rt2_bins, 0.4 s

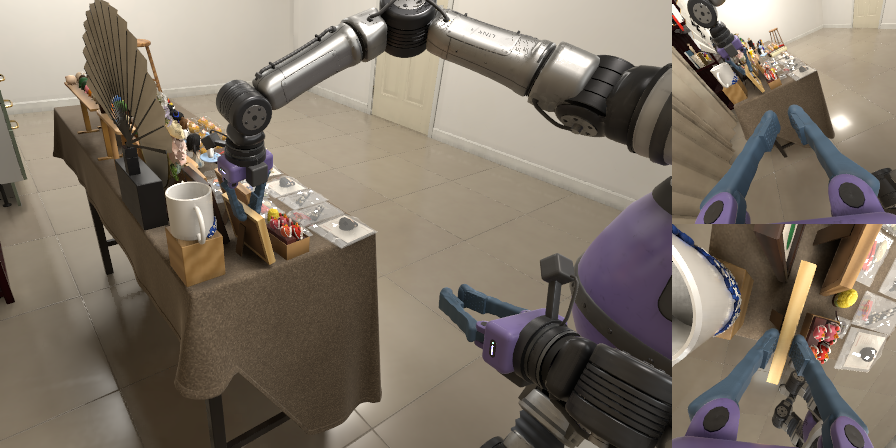R 450 -644 115, -9 -21 -97, -99 -8 11, 14. L 383 -205 162, -20 -95 -23, -97 22 -7, 13. Camera 789 49 511, -55 -68 -48, -80 60 5

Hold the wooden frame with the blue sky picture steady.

0 128 130 130 128 128 128 255 128 128 128 128 128 128 223
